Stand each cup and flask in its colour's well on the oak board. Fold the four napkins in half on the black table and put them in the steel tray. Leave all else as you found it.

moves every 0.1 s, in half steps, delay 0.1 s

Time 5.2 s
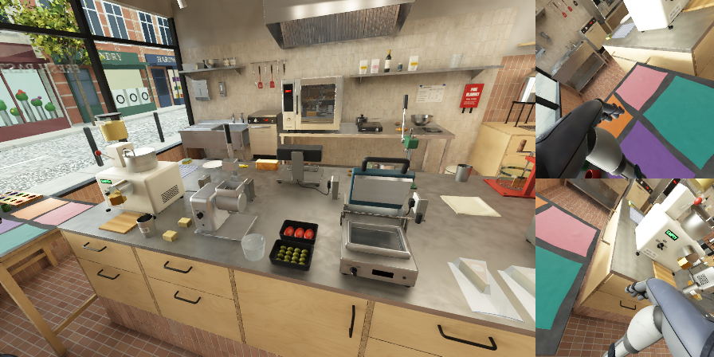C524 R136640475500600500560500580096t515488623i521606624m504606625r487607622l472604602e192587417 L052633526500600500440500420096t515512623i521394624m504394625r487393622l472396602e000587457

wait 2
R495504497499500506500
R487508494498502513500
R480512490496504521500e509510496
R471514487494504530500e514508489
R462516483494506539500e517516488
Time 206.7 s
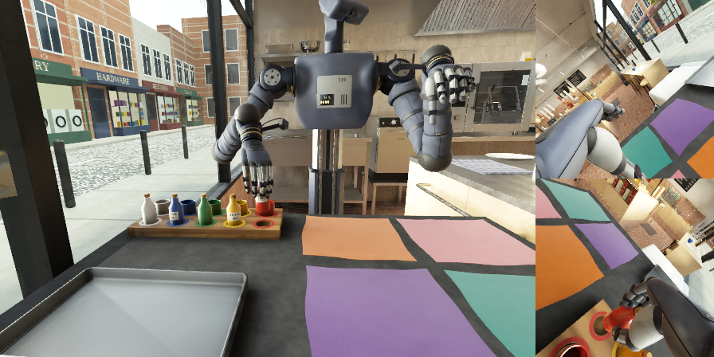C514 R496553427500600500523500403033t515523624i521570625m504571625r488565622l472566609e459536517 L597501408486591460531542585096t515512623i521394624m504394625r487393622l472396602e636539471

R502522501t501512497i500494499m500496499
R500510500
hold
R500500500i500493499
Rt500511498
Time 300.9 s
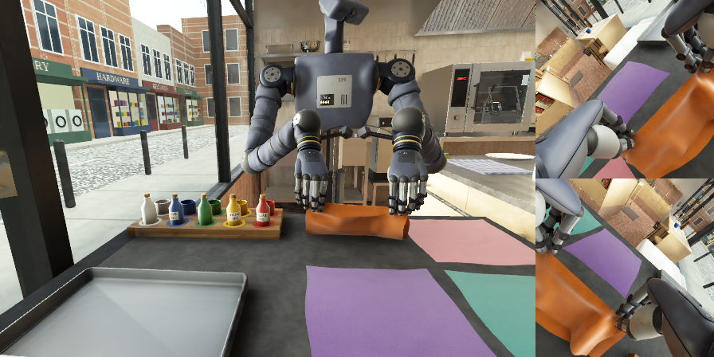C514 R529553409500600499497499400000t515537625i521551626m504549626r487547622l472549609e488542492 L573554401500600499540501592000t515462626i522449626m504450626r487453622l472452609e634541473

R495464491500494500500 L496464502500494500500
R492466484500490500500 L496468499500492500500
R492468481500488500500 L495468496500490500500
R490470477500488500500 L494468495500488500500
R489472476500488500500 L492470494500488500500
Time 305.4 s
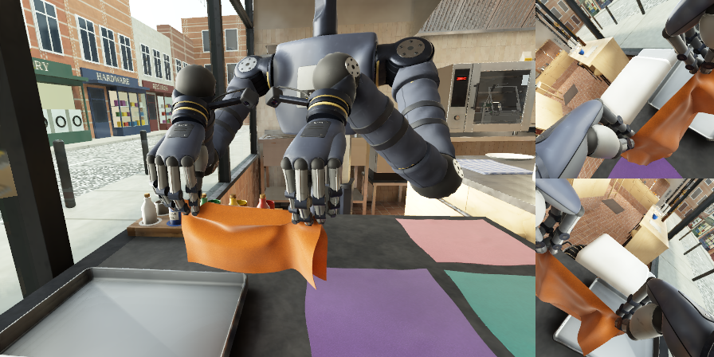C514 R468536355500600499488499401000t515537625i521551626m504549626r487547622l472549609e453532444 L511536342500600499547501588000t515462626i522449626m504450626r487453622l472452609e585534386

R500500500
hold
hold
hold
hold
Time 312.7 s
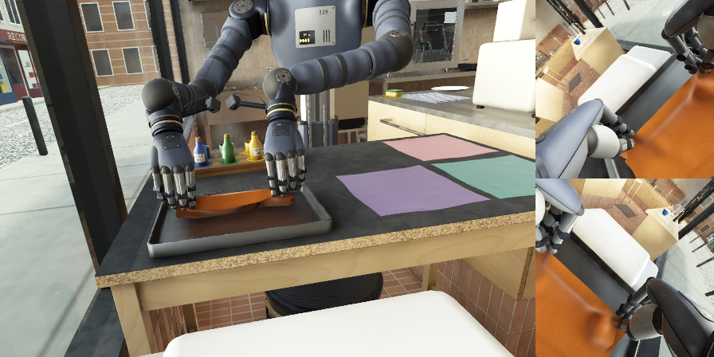C520 R454564392500600499532500405000t515537625i521551626m504549626r487547622l472549609e449521493 L498564399500600499505501600000t515462626i522449626m504450626r487453622l472452609e572502458

R502520479 L505520479
R503520478 L505522479
R503518480 L503520480
R503514483 L503516483
R502512486 L504512485
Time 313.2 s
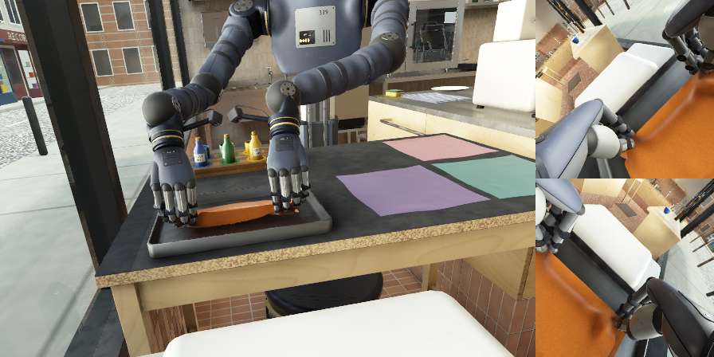C520 R455570386500600499532499405000t515537625i521551626m504549626r487547622l472549609e454517487 L499570393500600499505501600000t515462626i522449626m504450626r487453622l472452609e568503460

R503508488 L503510488
R503506488 L503508488
R502506489 L503506488
R500504490 L501504492
L501502494
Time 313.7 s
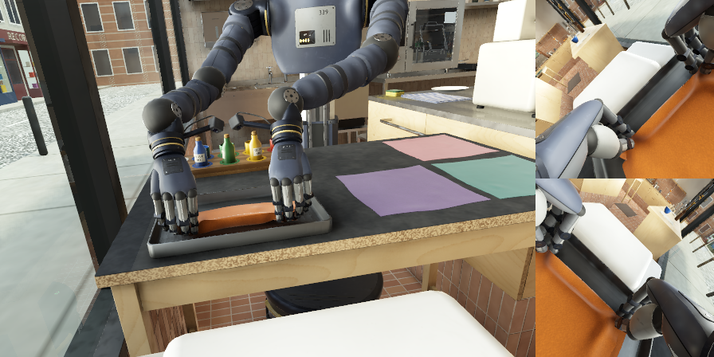C520 R455572383500600499532499405000t515537625i521551626m504549626r487547622l472549609e456513483 L500572390500600499506501600000t515462626i522449626m504450626r487453622l472452609e564503461

hold
hold
L501500502
R500502500
hold
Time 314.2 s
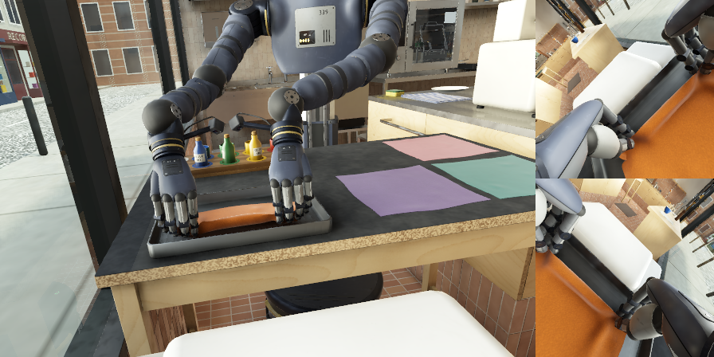C520 R455572383500600499532499405000t515537625i521551626m504549626r487547622l472549609e457513482 L500572389500600499506501600000t515462626i522449626m504450626r487453622l472452609e564503461

hold
R498500501 Lm500504498
Rt500511497i500494498m500497498r500502500l500502500 L501500502t501487496i498507497m500502498r500499500l500498500
Rt500503498i500506501m500505499r500508500l500507500 Lt501497498i499498500m500495499r500492500l500492500
R500500503t500502499i500504500m500505499r500508500l500509500 L501500502i499498499m500497499r500493500l500494500
Rt500494499i500511500m500512499r501509500l500510500 Lt501507499i500489500m500489500r500485501l500487500
Rt499492500i500514499m500511500r500509500 Lt501507499i499488499r501491500l500491500
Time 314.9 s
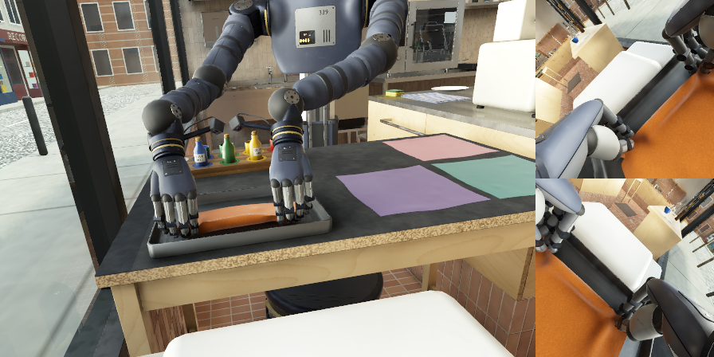C520 R455572383500600499532499405001t516537624i521553626m504554625r487554621l472557609e456513483 L500572389500600499505501600001t515463625i521448626m504446625r487446622l472445609e565503461

Rt499494500i500513499m500507500r500507500l500506500 L498500501i500487498m500494500r500494499l501493500
Rt500498500i500503499m500501500 Lt500502500i500495499l501497500
Rr500502500 Li500500501r500499500
R500500500t500498500i500499500m500502500r500503500l500504500 Lt500502500i500500501m500497500r500497500l500497500
Rr500503500
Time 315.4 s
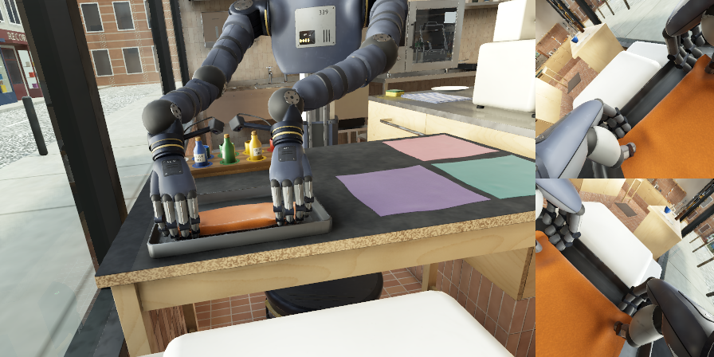C520 R455572383500600499532499405017t515531624i521563625m504562625r487562621l472564609e456513483 L500572390500600499506501600017t515469624i521436626m504438625r487437622l473435609e565503461

hold
Ll500499500
Rt500497500i500503500m500503500r500503500l501503500 Lt500503500i500497500m500498500r500497500l500497500
hold
Rm500502500
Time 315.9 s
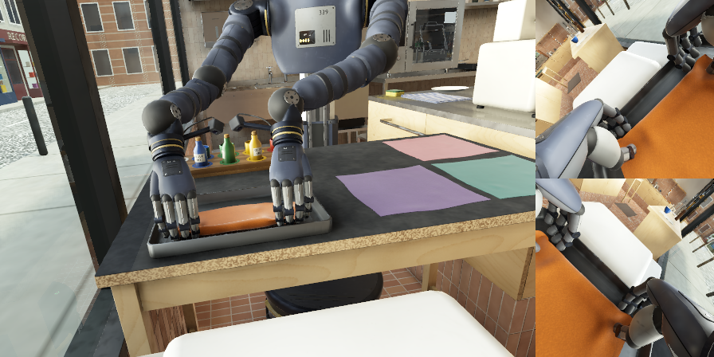C520 R455572383500600499532499405025t515527624i521567626m504567625r487567621l473569609e456513483 L500572390500600499506501600025t515473624i521433626m504434625r487433621l473431609e565503461

hold
Rt500497500i500503500m500503500r500503500l500503500 Lt500503500i500497500m500497500r500497500l500497500
R500496500 L500496500
R500490500t500496500i500503500m500503500r500504500l500503500 L500492500t500503500i500497500m500496500r500497500l500496500
R500484500t500496500i500503500m500503500r500503500l500503500 L501484502t500504500i500497500m500496500r500497500l500496500
R501478502t500496500i500504500m500503500r500503500l500504500 L501476502i500497500r500497500
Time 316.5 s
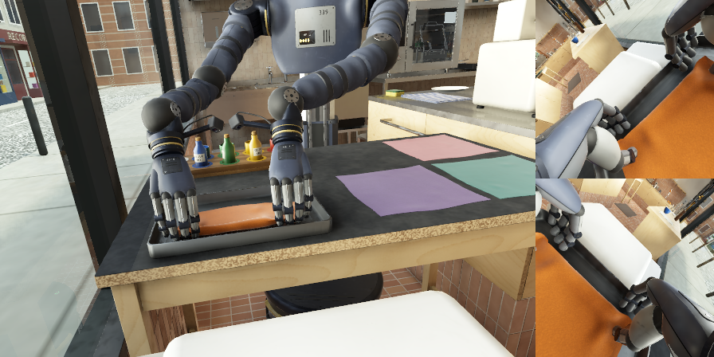C520 R455570383500600499532499405034t515522624i521571626m504571625r487572621l473574609e456513483 L500571390500600499505501600034t515477624i521429626m504429625r487428621l473426609e566503460

R501468502t500496500i500504500m500504500r500504500l500504500 L500466500t500505500i500496500m500496500r500495500l500496500
R498462501t500497500i500503500m500504500l500503500 L500462500r500497500
R498460501t500495500i500504500m500505500r500505500l500504500 L500460500t500505500i500495500m500495500r500495500l500495500
R500460500 L500460500e512480486
R500468500 L501468502e511482487
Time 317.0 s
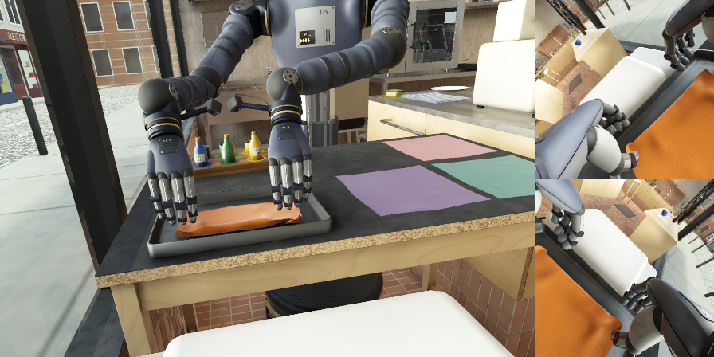C520 R455560383500600499532499405046t515516624i521577626m504578625r487578622l473580609e453513484 L499560390500600499506501600046t515484624i521422626m504422625r487422621l472420609e569499457

R500476500i500501500 L501478502
L500488500
R500496500
L500500500
hold
hold
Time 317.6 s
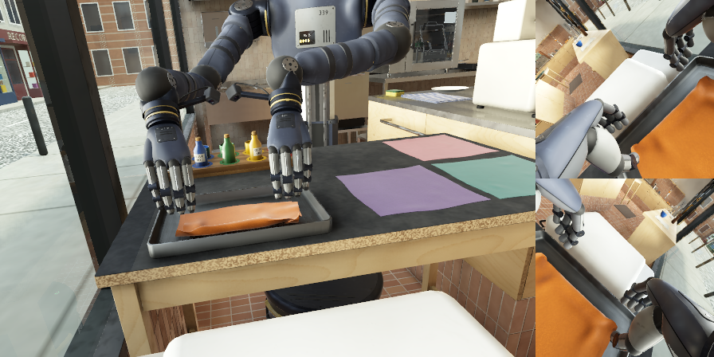C520 R455557383500600499532499405048t515515624i521578626m504578625r487579621l473580609e452513484 L500557390500600499506501600048t515484624i521422626m504422625r487421621l472419609e570497456

Re487494502
Re475486503
R500498500e471480504
Re472478503
Re474478502
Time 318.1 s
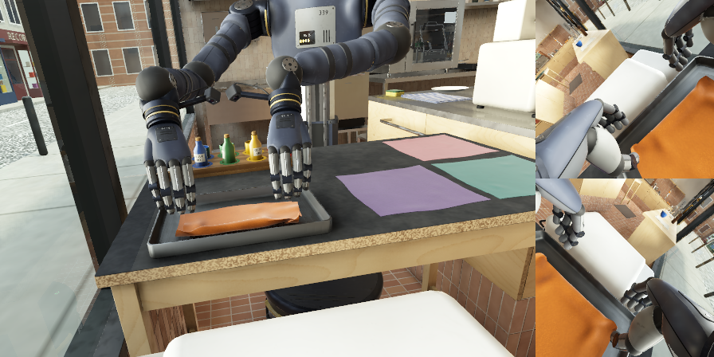C520 R455557383499600499532499405048t515515624i521578626m504578625r487579621l473580609e447509485 L500557390500600499506501600048t515484624i521422626m504422625r487421621l472419609e570497456

Re476478500
Re477476499
Re480474500
Re482474499
Re483474497
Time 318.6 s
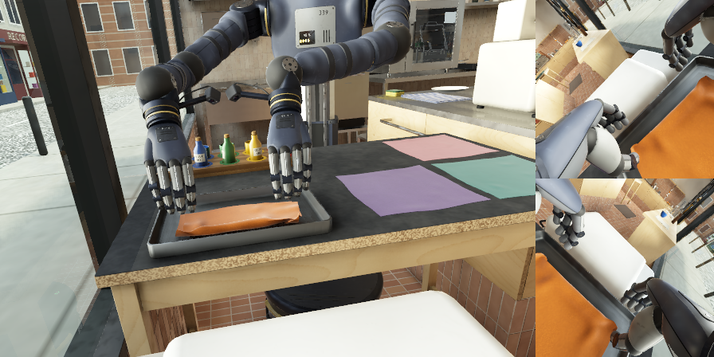C520 R455557383499600499532499405048t515515624i521578626m504578625r487579621l473580609e441502484 L500557390500600499506501600048t515485624i521422626m504422625r487421621l472419609e570497456

hold
hold
hold
R508498504 L508498504
R517496510 L517496510
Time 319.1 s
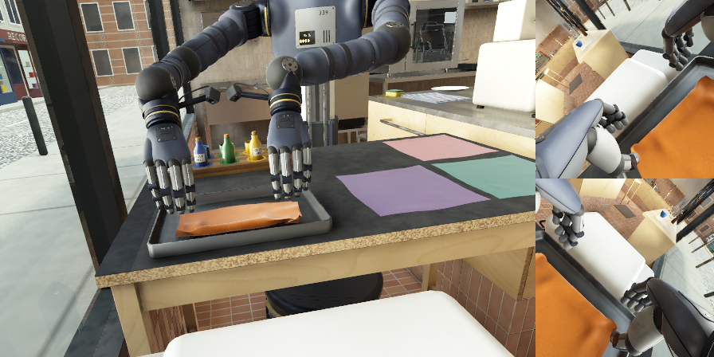C520 R456557383500600499532499405048t515515624i521578626m504578625r487579621l473580609e439500484 L500557390500600499506501600048t515485624i521422626m504422625r487421621l472419609e571497456

R526494516497498500500 L529494516
R534492520e479500515 L537494520500498500500
R542490527 L548492525499498498500
R551486529499498498500 L555490532
R559488536 L566488536500498500500
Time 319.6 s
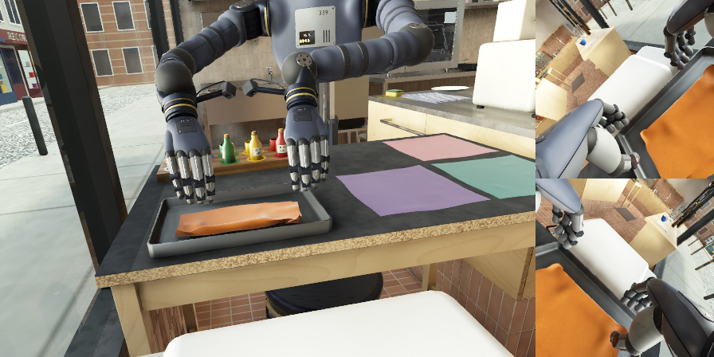C520 R466555389500600498533498406048t515515624i521578626m504578625r487579621l473580609e434501489 L511555396501600498505502600048t515485624i521422626m504422625r487421621l472419609e587499453

R565486539499498498500 L573486539498498501500e586498496
R571488540 L575488539
R571490540500498500500 L575490539
R570492538 L573492539
R570494538 L574492537
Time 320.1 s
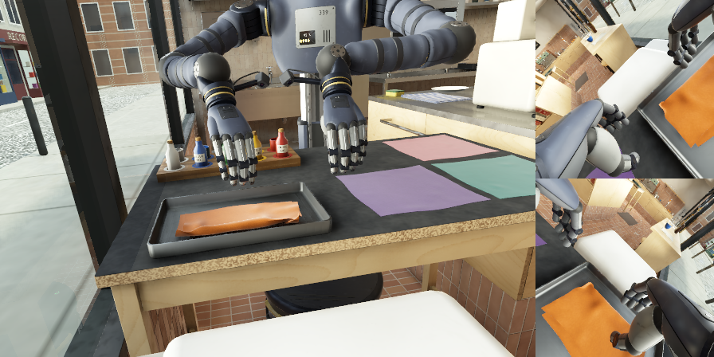C520 R485552400500600496534496406048t515515624i521578626m504578625r487579621l473580609e432504492 L531552407500600496504504600048t515485624i521422626m504422625r487421621l472419609e611500455

R573496539500500500500 L574494537
R574496537 L575496539e575490522
R573496536 L575498539e576486526
R569496534 L573496536e571488530
R562498531 L566498533e562490531
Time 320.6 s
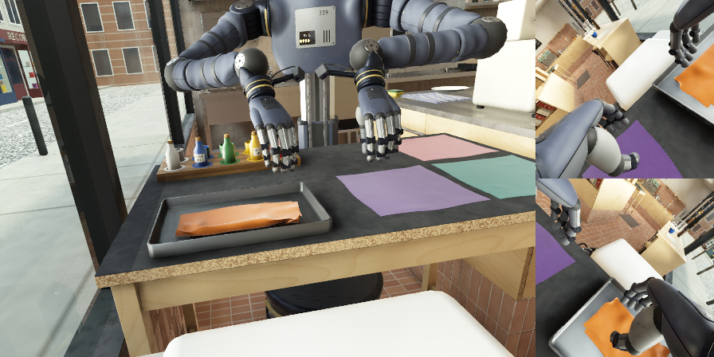C520 R505551410500600496534496406048t515515624i521578626m504578625r487579621l473580609e437508490 L552551418500600496504504600048t515485624i521422626m504422625r487421621l472419609e632498463

R553500528 L558498529e554488530
R544498523 L546498523
R536498518 L537500520
R525500514 L525500514
R515500507 L516500508
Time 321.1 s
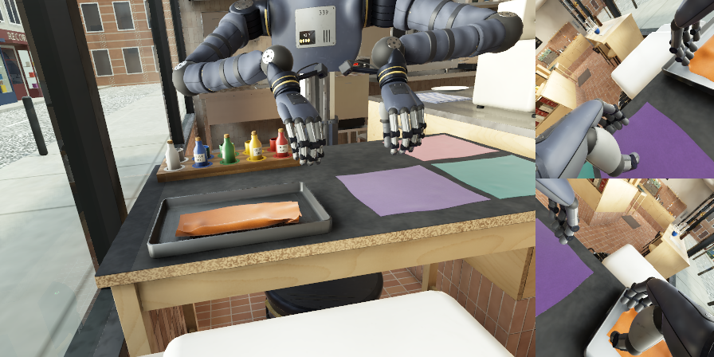C520 R516550416500600496534496406048t515515624i521578626m504578625r487579621l473580609e442510489 L564550424500600497504503600048t515485624i521422626m504422625r487421621l472419609e644495470

R507500502 L508500504
hold
hold
R508500504 L508500501
R516500505 L517500503
R528502507e513500491 L526502508
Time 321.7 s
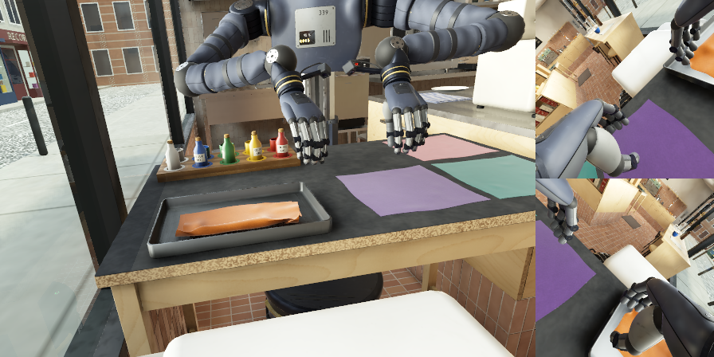C520 R518551417501600496534496406048t515515624i521578626m504578625r487579621l473580609e444511488 L567551425500600497504503600048t515485624i521422626m504422625r487421621l472419609e646495472

R535504511 L535504511
R545504514 L547506513
R555506517 L553506516
R562508517 L560506518
R563508518 L565506517
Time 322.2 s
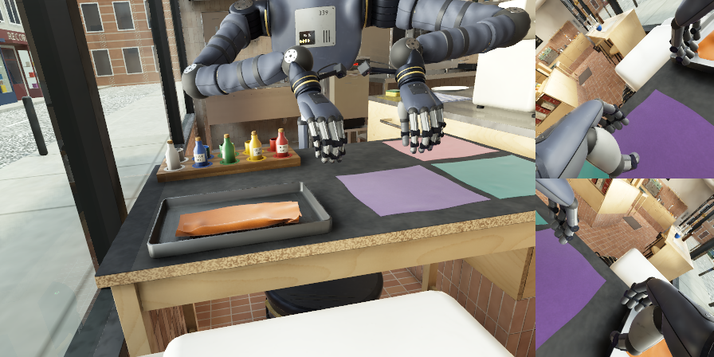C520 R530552421501600496534496406048t515515624i521578626m504578625r487579621l473580609e452513485 L578552428500600497504503600048t515485624i521422626m504422625r487421621l472419609e657491481

R560506518 L562508517499498498500
R553504516 L553506516
R544504513502500499500 L544506513
R534504510 L534504510
R525504507e518498494 L525502507
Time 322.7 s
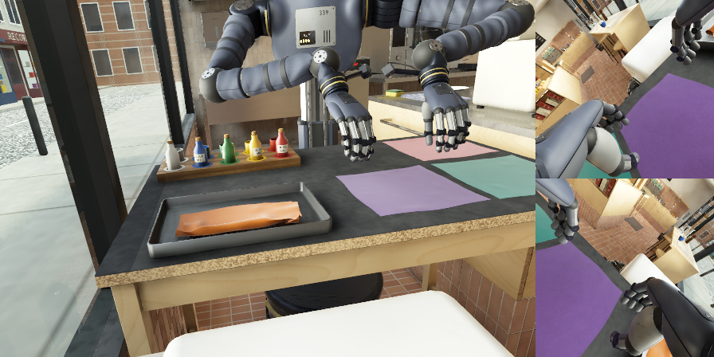C520 R545554425501600497534497406048t515515624i521578626m504578625r487579621l473580609e463516482 L593554432501600496503504600048t515485624i521422626m504422625r487421621l472419609e666486493

R516502505 L516502505
hold
R501500502
hold
R500500500
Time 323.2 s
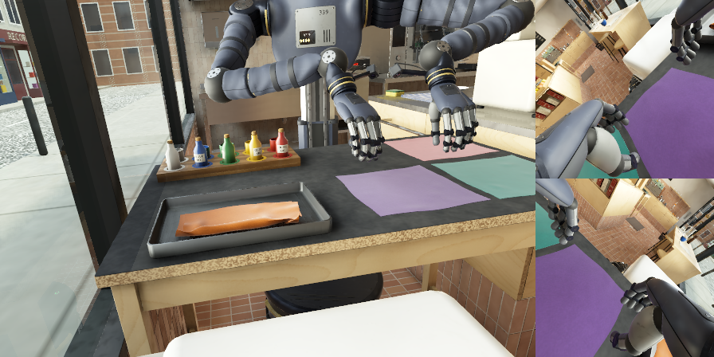C520 R548554426501600497534497406048t515515624i521578626m504578625r487579621l473580609e464516482 L596554433501600496503504600048t515485624i521422626m504422625r487421621l472419609e667485494

hold
R500508500 L502508499
R500516500 L502516499
R502522499 L500522500
R502524499 L500524500501500502500
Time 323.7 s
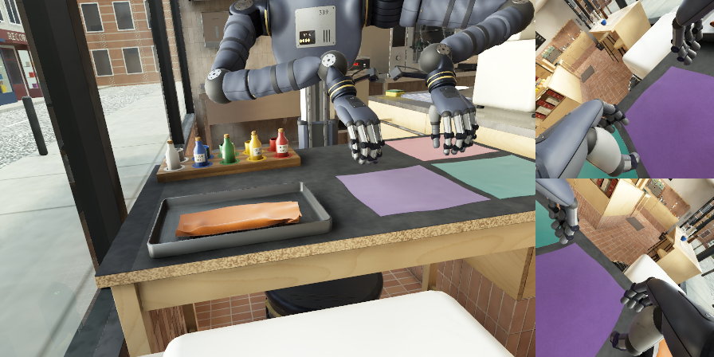C520 R548557426501600497534497406048t515515624i521578626m504578625r487579621l473580609e465517483 L596557433501600496503504600048t515485624i521422626m504422625r487421621l472419609e666486494

R500526500 L501526502e495502494
R499524498 L501524502
R500524497 L500522500
R502524499498498501500 L500524500
R500524500 L500526500
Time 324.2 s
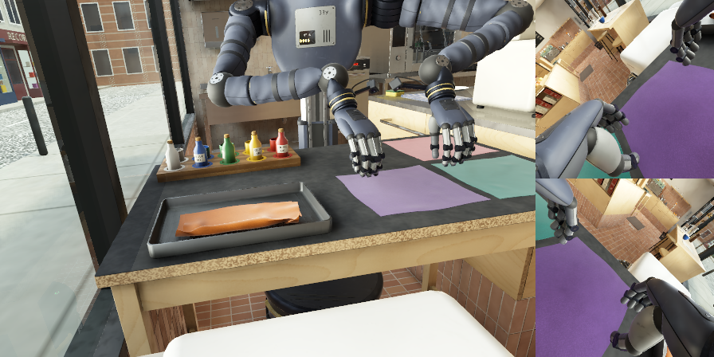C520 R548564425500600497535497406048t515515624i521578626m504578625r487579621l473580609e466519484 L597564433500600497503503600048t515485624i521422626m504422625r487421621l472419609e665488493

R500524500 L500526500
R500526500 L500524500
R502526499 L501522502
R500520497 L503520500
R499516498 L500518500
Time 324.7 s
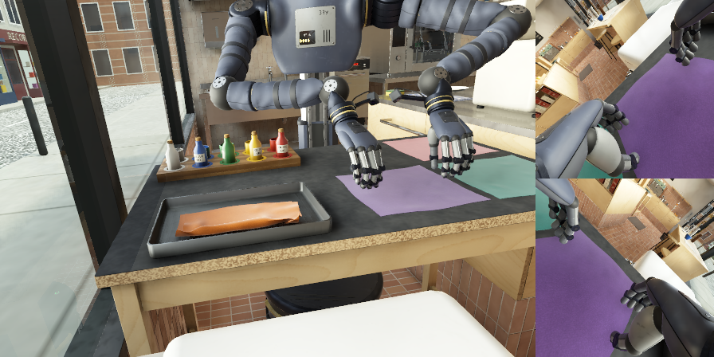C520 R548571425500600497535497406048t515515624i521578626m504578625r487579621l473580609e467522486 L597571433500600497503503600048t515485624i521422626m504422625r487421621l472419609e664490492

hold
R500502500 L500502500
R500500500
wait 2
R500506500 L500504500503498500500
R500510503502500499500 L499508498
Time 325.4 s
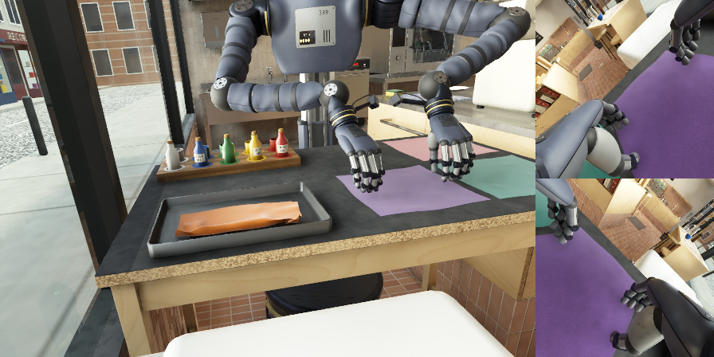C520 R549572425500600496535497406048t515515624i521578626m504578625r487579621l473580609e467522486 L597572433500600498502502600048t515485624i521422626m504422625r487421621l472419609e664491492

R500510503 L499510498
R500508500 L500510500
R500508500 L501508502
R500506500e498496497 L501506502
R500504500 L500504500
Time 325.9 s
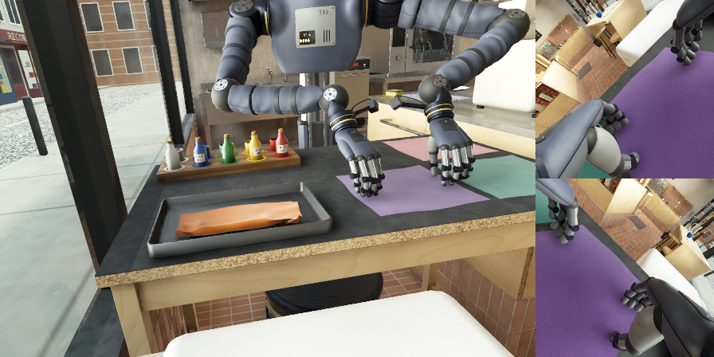C520 R549575425501600497535497406048t514515624i521578626m504578625r487579621l473580609e467523486 L597575433500600498502502600048t515485624i521422626m504422625r487421621l472419609e663492492

Rt501500500
hold
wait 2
R500504497t501503500i500498500m500499500r500494500l500494500 L499502496t501496500i500502500m500501500r500507500l500506500
R502504493t501507500i500496500m500498500 L500502493t501492499i500504499m501502499
R501504492t501502500i500499500m500499500r500495500 L500502493t501497500i500501500m500501500
